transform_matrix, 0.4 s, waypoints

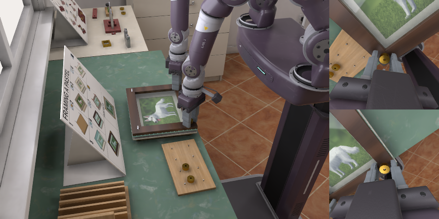R 333 -231 67, 0 0 -100, -47 -88 0, 32. L 344 2 67, 0 0 -100, -80 -60 0, 30. Base. Camera 620 822 792, -17 -77 -62, -98 21 1
right matrix: 0.883 -0.469 0.001 0.333 -0.469 -0.883 0.002 -0.231 0.000 -0.002 -1.000 0.067; gripper: 0.032
left matrix: 0.604 -0.797 0.002 0.344 -0.797 -0.604 -0.001 0.002 0.002 -0.001 -1.000 0.067; gripper: 0.030
base: 0.000 0.000 0.000

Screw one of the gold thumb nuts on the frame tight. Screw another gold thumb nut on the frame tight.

right matrix: 0.904 0.428 0.003 0.334 0.428 -0.904 -0.001 -0.232 0.002 0.003 -1.000 0.066
left matrix: 1.000 0.020 0.002 0.344 0.020 -1.000 -0.003 0.001 0.002 0.003 -1.000 0.066; gripper: 0.031
